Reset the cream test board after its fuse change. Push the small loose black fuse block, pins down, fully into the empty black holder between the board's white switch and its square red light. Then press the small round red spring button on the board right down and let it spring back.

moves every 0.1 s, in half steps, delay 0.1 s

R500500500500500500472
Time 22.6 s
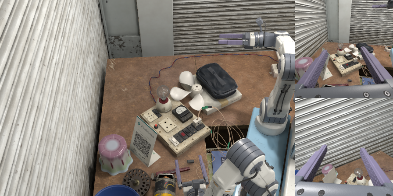C549 R559769566402507518519539590080e611738487 L518809440490507599599488511080e556742399

R493512495499496496500
R482534487501492492500
R467564473503484483500
R453590461504476477500
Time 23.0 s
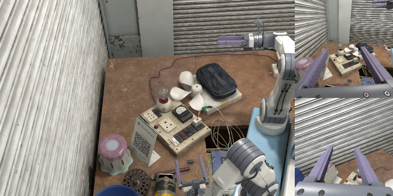C549 R557774564402511514517538591052e612738488 L518809440490507599599488511080e556742399

R445608452507470470500
R442616447509466468500
R444616444511464468500
R448614444513464469500
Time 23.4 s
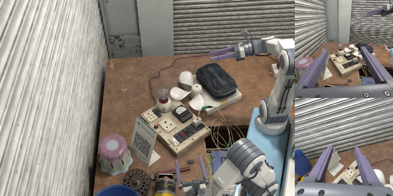C549 R547792555404528497506531595052e615736495 L518809440490507599599488511080e556742399

R452612443513462471500
R456608442516462473500
R458606444516460475500
R462604443518460475500
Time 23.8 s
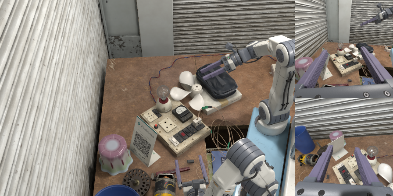C549 R539811546412544479489523597052e613736506 L518809440490507599599488511080e556742399

R464600445518460477500
R468598444519460479500
R473596446519460481500
R475594445519458483500
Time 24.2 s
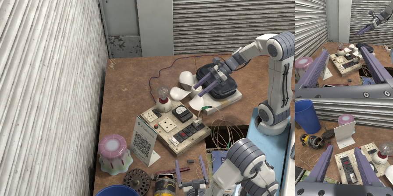C549 R534826537424556467471516594052e608737514 L518809440490507599599488511080e556742399

R477592447520458485500
R479590449518458485500
R482588450518458487500
R484586450518456487500
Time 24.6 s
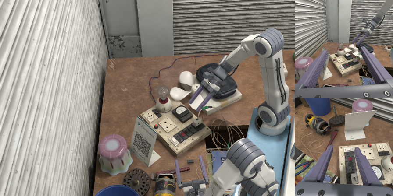C549 R530842528439567457449510586052e598740522 L518809440490507599599488511080e556742399

R486586452520456488500
R488586451520456488500
R488584453519456491500
R490582453519456493500
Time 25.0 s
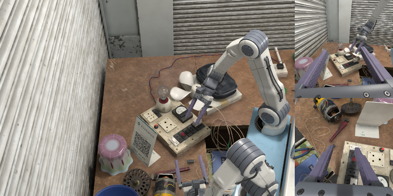C549 R528857520457576451429505570052e586745527 L518809440490507599599488511080e556742399

R492580455517456493500
R495578456517454493500
R495578460517454495500
R497578460517454495500
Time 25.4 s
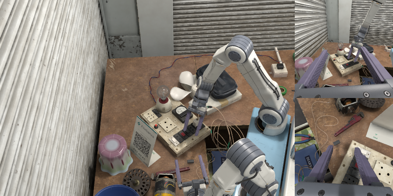C549 R526872511475583450411502547052e570753528 L518809440490507599599488511080e556742399

R499576460516454497500
R500574462516454497500
R500572464516456497500
R500570465514456498500
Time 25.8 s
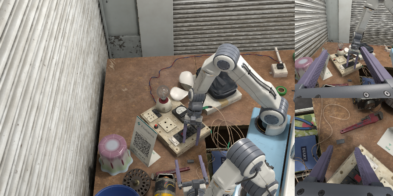C549 R526884506488587453403500524052e561759525 L518809440490507599599488511080e556742399

R501560471512462498500
R500548478510468500500
R502532486506480501500
hold
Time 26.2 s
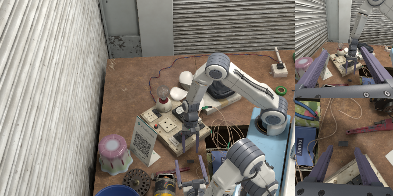C549 R526894500500591458400500501052e551768520 L518809440490507599599488511080e556742399

hold
hold
R500502498
R499516494
R500532490
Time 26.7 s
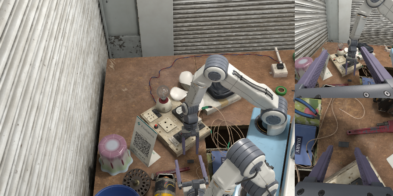C549 R526895500500591458400500500052e551768520 L518809440490507599599488511080e556742399

R499548484
R501554480
R501548482
R501536484
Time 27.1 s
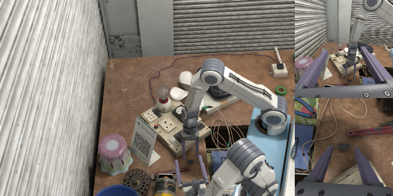C549 R526902498500591458400500500052e546774519 L518809440490507599599488511080e556742399

R501520492
R499510496
hold
hold
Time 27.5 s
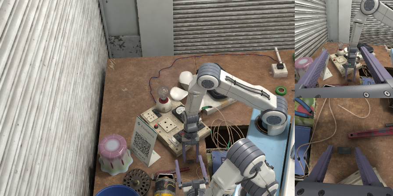C549 R526907496500591458400500500052e544778518 L518809440490507599599488511080e556742399

hold
R500500500500500500460
R500500500500500500460
R500500500500500500460
hold
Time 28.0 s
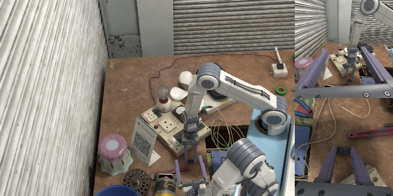C549 R526907496500591458400500500032e544778518 L518809440490507599599488511080e556742399

R500490500
R498476502500504500500
R497460505500514500500
R494450511500528500500
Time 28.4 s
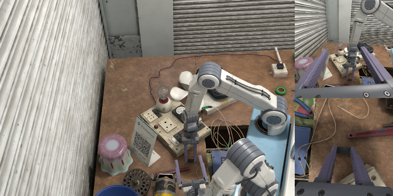C549 R526905496499591458400500501032e544777518 L518809440490507599599488511080e556742399

R489446518500538500500
R485444529500544500500
R480448538500546500500
R477456546500546500500
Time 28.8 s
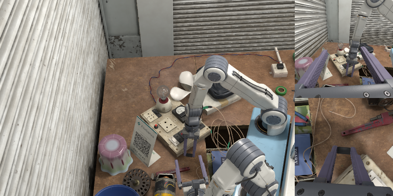C549 R524896499490591460403500523032e550769519 L518809440490507599599488511080e556742399

R474466553500546498500
R473474559500546498500
R470482564500548500500
R470490566500548500500
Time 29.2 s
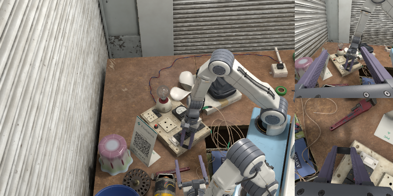C549 R520890508480591464413501548032e556763523 L518809440490507599599488511080e556742399

R470498566502548502500
R470504566502546500500
R475508559502542500500
R480510548500534500500
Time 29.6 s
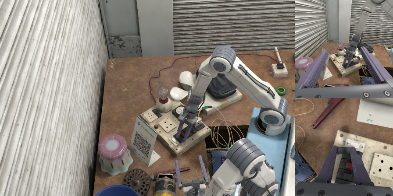C549 R514890521470591472432500573032e558763528 L518809440490507599599488511080e556742399

R485508533500524500500
R493504519500514500500
R497502509
hold
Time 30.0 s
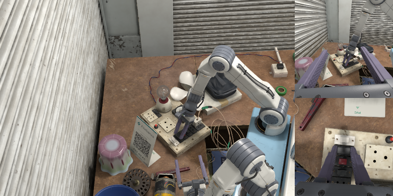C549 R512891525467591475440500580032e557765529 L518809440490507599599488511080e556742399

hold
hold
R500508498
R500514498
R500518498
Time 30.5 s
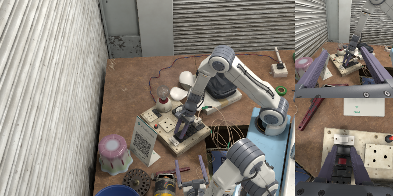C549 R512891525467591475440500580032e557765529 L518809440490507599599488511080e556742399

R500514500500500502500
R500510500
hold
hold
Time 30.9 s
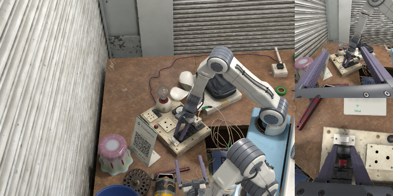C549 R512894525466591475440500580032e556767530 L518809440490507599599488511080e556742399

hold
hold
R502502502
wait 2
R502504502
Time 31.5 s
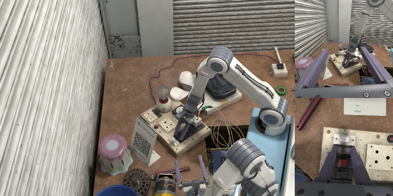C549 R512894525466591475440500580032e556767530 L518809440490507599599488511080e556742399

R502510502
R502514502
R502520502
R502524502
R502530502
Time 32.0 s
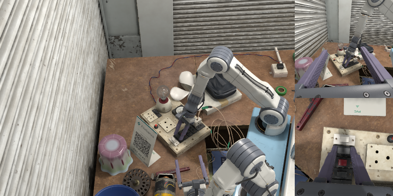C549 R512894525465590474440500580032e556767531 L518809440490507599599488511080e556742399

R504534501
R504538501
R504540501
R502542502
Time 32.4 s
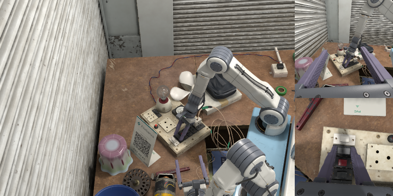C549 R512895525464590474440499580033e555768531 L518809440490507599599488511080e556742399

R500502500500500500500
R500502500502500498500 L498502502
hold
hold
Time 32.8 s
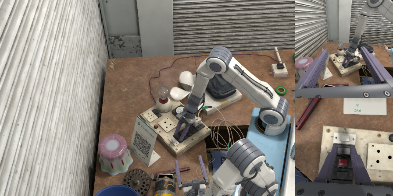C549 R512895525465590474440500580032e555768532 L518809440490507599599488511080e556742399

hold
hold
R502498500502500498500
R502494500
R502496500
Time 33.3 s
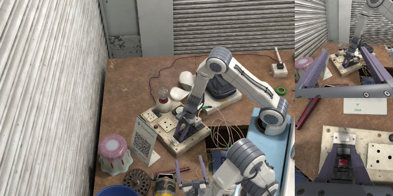C549 R512895525466591475440500580032e555768531 L518809441490507599599488511080e556742399

R500498500
R500500500
hold
hold
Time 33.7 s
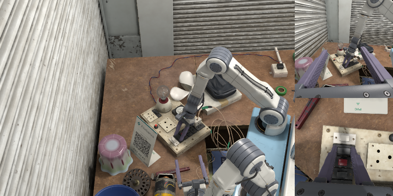C549 R512895525467591475440500580032e555768531 L518809441490507599599488511080e556742399

hold
R500500500500500500510
hold
hold
hold
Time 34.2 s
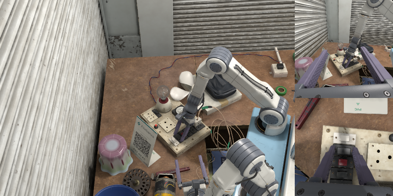C549 R512895525467591475440500580042e555768531 L518809441490507599599488511080e556742399

R500490500
R500476498
R497464496
R495462497
R495472497
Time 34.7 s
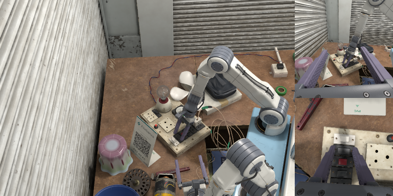C549 R512892525466591475440500580042e557765530 L518809441490507599599488511080e556742399

R498484498
hold
hold
hold
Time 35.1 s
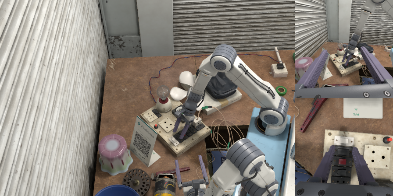C549 R512889525467591475440500580042e559763528 L518809441490507599599488511080e556742399

R500500500500500500460
R500504500500500500460
R498508498500500500464
R498512498
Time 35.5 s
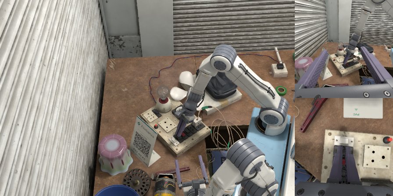C549 R512889525467591475440500580000e558763528 L518809441490507599599488511080e556742399

R498514498
R500514500
R500514500
R500514500
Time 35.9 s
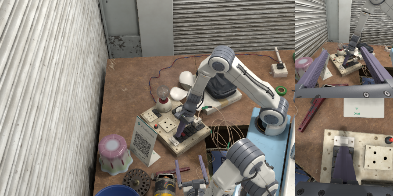C549 R511891524467591475440500580000e557765529 L518809441490507599599488511080e556742399

R500514500
R500514500
R500516500
R502520500
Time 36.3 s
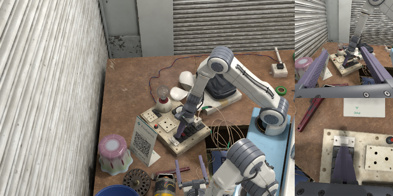C549 R511893524466591475440500580000e556766529 L518809440490507599599488511080e556742399

R502522500
R502524502
R502528502
R502532502 L498500500
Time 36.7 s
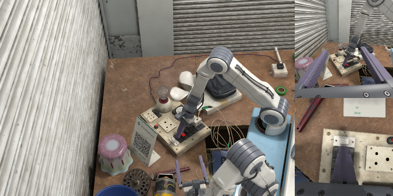C549 R511893524465590475440499580000e555767530 L518809440490507599599488511080e556742399

R502536502
R502542502
R500502500500500498500
hold
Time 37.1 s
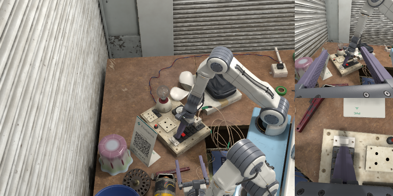C549 R511893524465590474440499580000e555767530 L518809440490507599599488511080e556742398

R500502502502500498500 L498500502
hold
hold
hold
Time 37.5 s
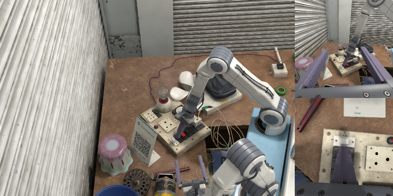C549 R511893524466590475440500580000e556767530 L518809441490507599599488511080e556742399

R502496502502502498500
R502488502
hold
hold
hold
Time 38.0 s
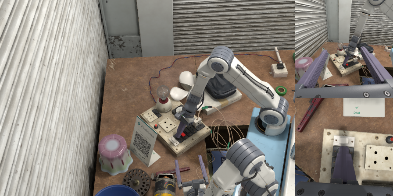C549 R511892524466591476441500581000e556765529 L518809441490507599599488511080e556742399

hold
R498484500
R493470505
R476458516500510500500
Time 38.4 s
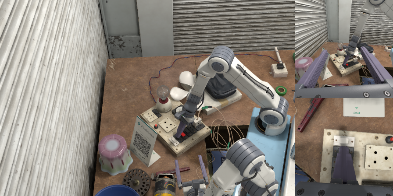C549 R511891524466591476441500581000e557765529 L518809441490507599599488511080e556742399

R458462529498522500500
R440476542498534502500
R429492550498538502500
R424506555498540502500
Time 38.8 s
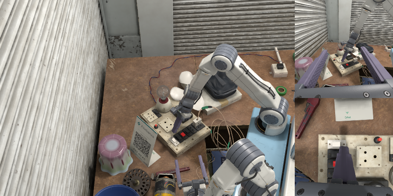C549 R504885529463591479452500588000e558763528 L518809441490507599599488511080e556742399

R422512558500540502500
R422516556501540504500
R426516555501538504500
R437514545499534504500
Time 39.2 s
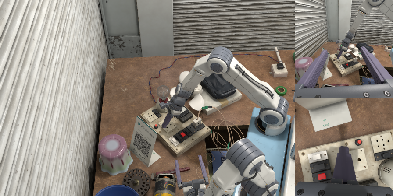C549 R492887538459590487471500596000e555768530 L518809441490507599599488511080e556742399

R449510537498526502500
R469506521500516502500
hold
hold
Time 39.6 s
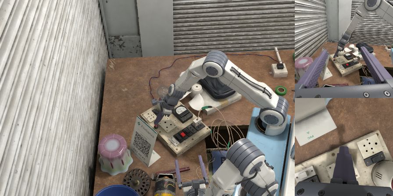C549 R483889544456589494487500599000e551773531 L518809441490507599599488511080e556742399

R498498502
hold
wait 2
R500504500
R500510500
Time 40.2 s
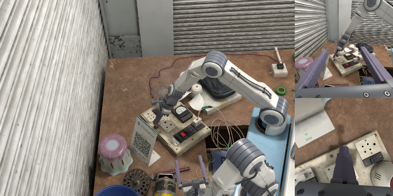C549 R482889545455589495488500599000e551773531 L518809441490507599599488511080e556742399

R500514500
R500514500
R500516500
R500518500
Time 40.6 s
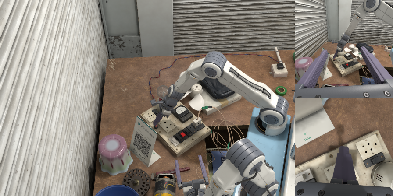C549 R482891545455589495488500599000e550775531 L518809441490507599599488511080e556742399

R502520500
R502520500
R502520500
R502524502
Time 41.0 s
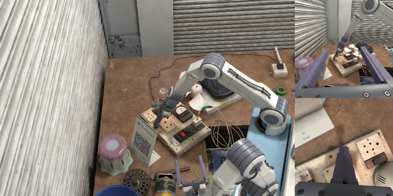C549 R482893545455589495488500599000e549776531 L518809441490507599599488511080e556742399

hold
hold
R502512500499502496500
R502500500
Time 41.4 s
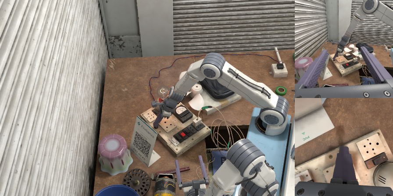C549 R482893545454589495488500599000e549776532 L518809440490507599599488511080e556742398

R502486500
R502472500
R500472500
hold
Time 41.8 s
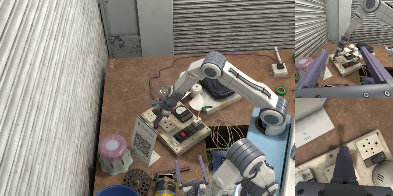C549 R483890545456589495489500599000e550774531 L518809441490507599599488511080e556742399

R500494500
hold
hold
hold
R506474501500500500540
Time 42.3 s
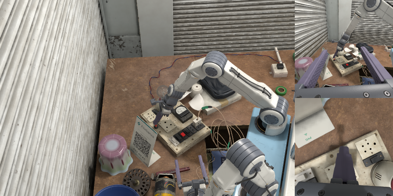C549 R483889545456590495489500599000e551773531 L518809441490507599599488511080e556742399

R512446502500500500540
R519418503500500500540
R523408502500500500540
R521414503
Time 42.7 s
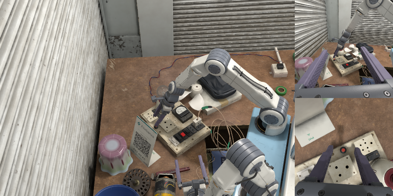C549 R484882545456589495489500599053e554768530 L518809441490507599599488511080e556742399

R518430501
R510458500
R506480501
hold
